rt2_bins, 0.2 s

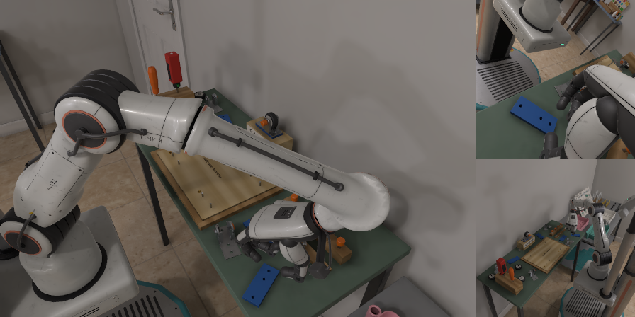R 444 -294 32, 0 0 -100, -44 90 0, 28, tips 24 32 155, 24 101 157, 9 62 105, -14 57 94, -30 55 84. Base. Camera 185 -621 665, 39 68 -62, 85 -52 -3

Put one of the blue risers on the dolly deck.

0 125 129 128 128 129 128 202 128 128 128 128 128 128 128 128 128 128 128 128 128 128 128 128 128 128
